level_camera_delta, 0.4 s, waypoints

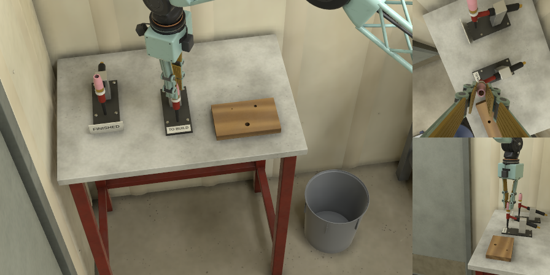R -132 1416 1269, 0 100 0, 38 0 93, 24. Camera 1593, -2 79 61, 100 3 0

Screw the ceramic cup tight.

R500500500500500500515
